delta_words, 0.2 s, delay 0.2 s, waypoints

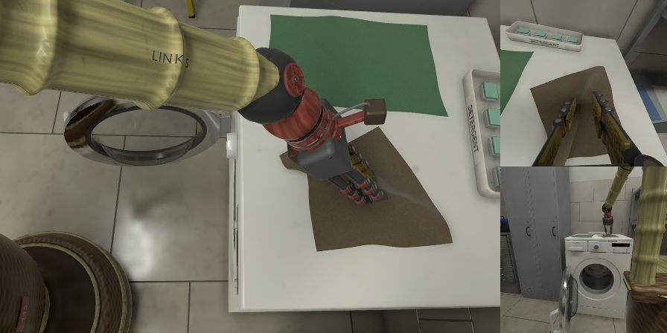R 233 541 195, 68 72 -14, 0 -18 -98, 33. Camera 1438, 8 92 37, 100 -8 0

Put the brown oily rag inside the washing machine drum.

R right 2 up 2 away 6 tipaway 4 cw 13 tipright 1 open 57
